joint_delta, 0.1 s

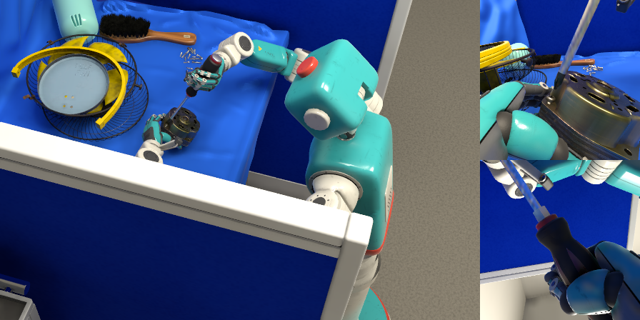R joints 59 44 -26 107 -48 40 14, 418 -62 214, 71 56 44, -53 83 -20, 0, tips 10 32 77, 14 32 80, 3 25 76, -8 31 78, -18 32 71. L joints 71 7 -32 53 93 -69 -13, 456 -51 39, -38 -68 -62, -72 64 -26, 63, tips 8 14 78, 15 -66 83, 3 -65 83, -8 -72 79, -18 -60 72. Torso joints 164. Camera 68 981 1457, 12 -57 -81, -96 -27 4

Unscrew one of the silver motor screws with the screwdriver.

R474553460591432301590501t505523484i498482488m500500501r500501500l499498499 L498499500500500501499491t500496501i500509501m499504500r500500500l500500500
